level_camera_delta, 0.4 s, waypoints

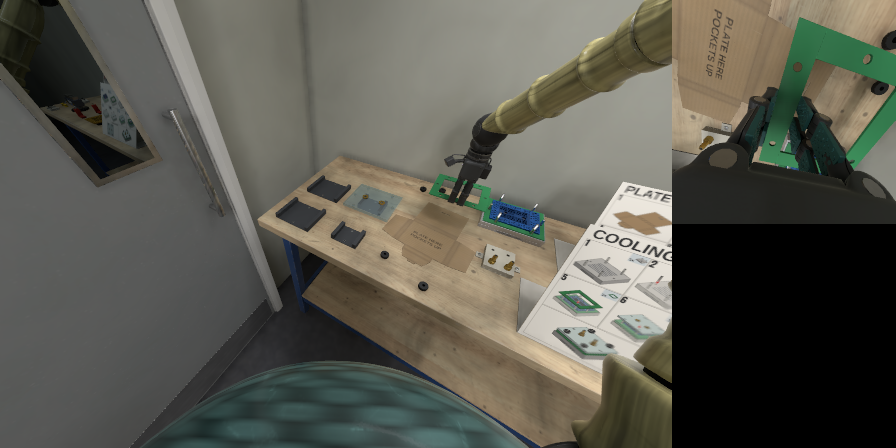R 425 475 625, -1 100 1, 53 0 85, 28. Base. Camera 597, 0 70 72, 100 0 0

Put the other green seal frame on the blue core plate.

R644499456501501499472 B500500500
